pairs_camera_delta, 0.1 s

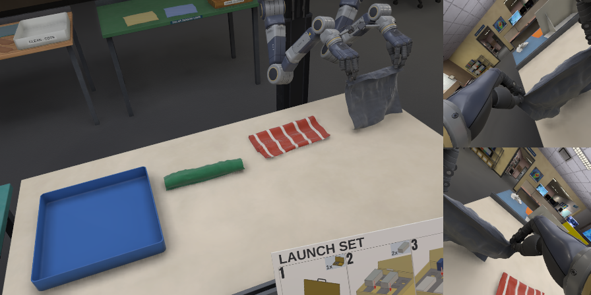R 496 -268 1413, 21 93 29, 36 20 -91, 0, tips 14 40 125, 24 49 125, 7 51 125, -10 43 56, -22 41 51. L 689 -323 1455, 20 94 29, -18 -25 95, 0, tips 16 -39 126, 25 -50 126, 7 -52 126, -10 -43 56, -22 -42 51. Base. Camera 916, -10 -79 -60

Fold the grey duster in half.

R: position x=-11 y=-1 z=+46 rotation rx=+2.9 ry=-0.5 rz=+1.1 thumb thumb_x=+2 thumb_y=+19 thumb_z=-6 index index_x=-3 index_y=-8 index_z=-3 middle middle_x=-1 middle_y=-7 middle_z=-3 ring ring_x=+0 ring_y=+0 ring_z=+0 little little_x=+0 little_y=+0 little_z=+0 | L: position x=-10 y=-2 z=+46 rotation rx=+2.9 ry=-0.7 rz=+0.5 thumb thumb_x=+1 thumb_y=-20 thumb_z=-7 index index_x=-3 index_y=+9 index_z=-3 middle middle_x=-1 middle_y=+9 middle_z=-5 ring ring_x=+0 ring_y=+0 ring_z=+0 little little_x=+0 little_y=+0 little_z=+0
